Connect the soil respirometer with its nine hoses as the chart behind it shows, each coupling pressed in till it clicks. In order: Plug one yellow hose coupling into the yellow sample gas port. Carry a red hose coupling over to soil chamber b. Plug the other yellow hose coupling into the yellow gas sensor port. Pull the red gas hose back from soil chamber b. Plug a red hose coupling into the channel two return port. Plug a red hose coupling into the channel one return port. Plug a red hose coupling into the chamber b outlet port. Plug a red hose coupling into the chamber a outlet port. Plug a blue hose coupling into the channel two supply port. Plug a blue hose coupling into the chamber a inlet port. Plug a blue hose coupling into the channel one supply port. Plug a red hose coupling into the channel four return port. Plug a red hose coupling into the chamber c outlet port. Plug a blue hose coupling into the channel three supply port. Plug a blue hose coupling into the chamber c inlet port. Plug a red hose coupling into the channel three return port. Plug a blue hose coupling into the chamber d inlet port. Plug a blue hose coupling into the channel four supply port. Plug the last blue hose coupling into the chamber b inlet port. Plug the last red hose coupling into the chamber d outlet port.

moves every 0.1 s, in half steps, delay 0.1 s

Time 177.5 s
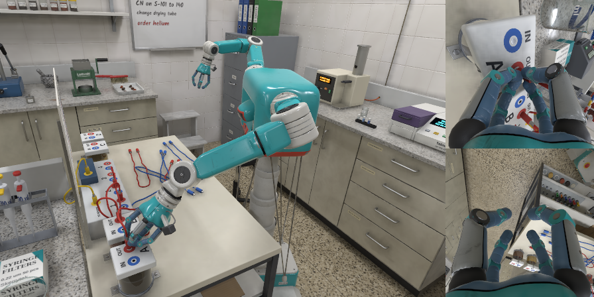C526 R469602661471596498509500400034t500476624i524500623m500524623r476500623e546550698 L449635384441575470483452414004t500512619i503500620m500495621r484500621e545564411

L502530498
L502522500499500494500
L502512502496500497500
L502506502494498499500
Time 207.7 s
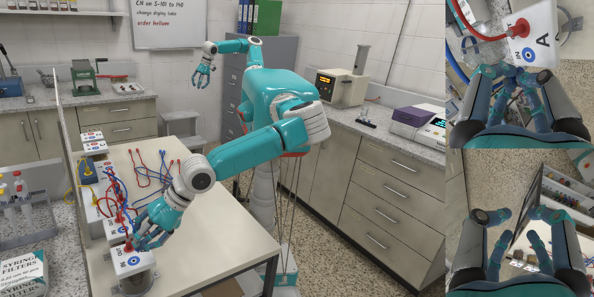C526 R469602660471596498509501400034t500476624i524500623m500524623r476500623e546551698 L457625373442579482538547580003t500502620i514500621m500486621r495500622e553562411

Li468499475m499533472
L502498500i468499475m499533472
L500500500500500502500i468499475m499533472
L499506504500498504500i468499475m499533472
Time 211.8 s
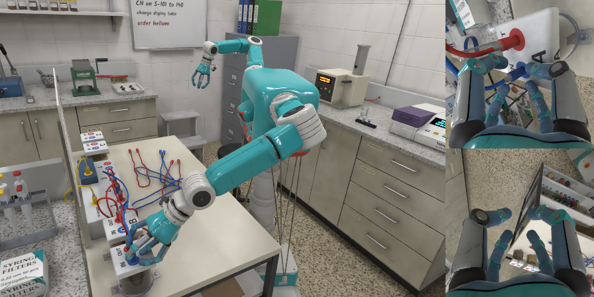C526 R469602660471596498509501400034t500476624i524500623m500524623r476500623e546550698 L454634374435574480532550581036t500520622i529500623m500471623r479500623e550564411

L504496501t500501500i496500499m500504499r503500499
L508490503t500494498i490500496m500510496r512500495
L517478506t500487495i483500492m500517492r521500490
L531458510t500487494i484500492m500517492r519500490
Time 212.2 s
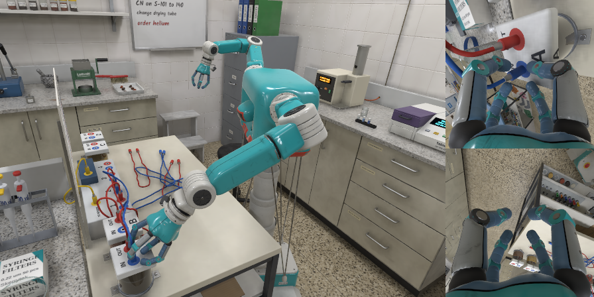C526 R469602660471596498509501400034t500476624i524500623m500524623r476500623e546550698 L455632375435574480532549581026t500518621i521500621m500479621r483500620e553563411

L548442516t500508504i506500504m500494504r489500505
L559430521t500513505r483500508
L563430522t500512505m500488506
L554440528501500496500
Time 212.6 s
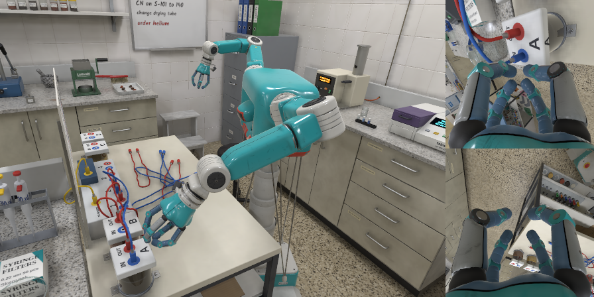C526 R469602660471596498509501400034t500476624i524500623m500524623r476500623e546550698 L466620378435574480532549581028t500521622i520500622m500479622r481500622e568556413

L543452537507498491500
L532464546512496486500
L523474558518496480500
L514488569523494473500
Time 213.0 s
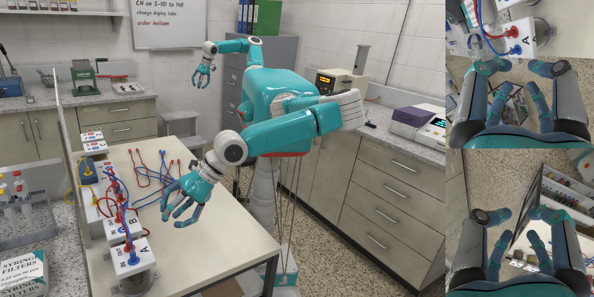C526 R469602660471596498509501400034t500476624i524500623m500524623r476500623e546550698 L475611387442580484534542584034t500524623i523500623m500477623r477500623e575553415

L506498582525492471500
L498508599524490469500
L494514616524490467500
L493518624524490467500
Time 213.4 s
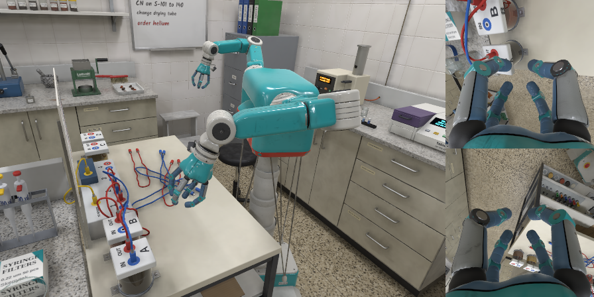C526 R469602660471596498509501400034t500476624i524500623m500524623r476500623e546550698 L477612406462592496535519592034t500524623i524500623m500477623r477500623e568554414

L493518626524492467500
L493518626524490467500
L493518626522490467500e419510498
L493518626522490467500
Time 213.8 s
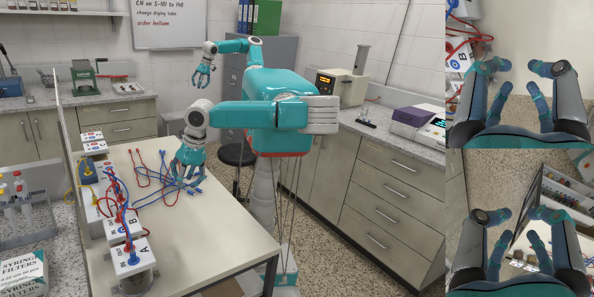C526 R469602660471596498509501400034t500476624i524500623m500524623r476500623e546551698 L477616434486599510530495595034t500524623i524500623m500477623r477500623e553557412

L492516628522490465500
L494520628520490463500
L493520626520490465500
L495520622520490465500e407518528
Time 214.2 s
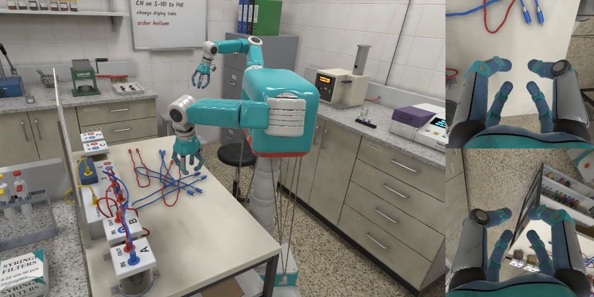C526 R469602660471596498509501400034t500476624i524500623m500524623r476500623e546551698 L476620461511597523520475595034t500524623i524500623m500477623r477500623e532560416

L496520615518490464500
L495526603516492464500
L496538595516492464500
L496548585514492470500
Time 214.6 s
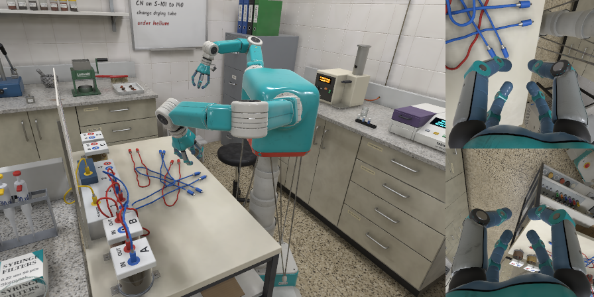C526 R469602660471596498509501400034t500476624i524500623m500524623r476500623e546550698 L476626486535587535504461592034t500524623i524500623m500477623r477500623e513567424

L498556579511494474500
L498560569508496483500
L499558557505498491500e462540533
L501544538e473526525
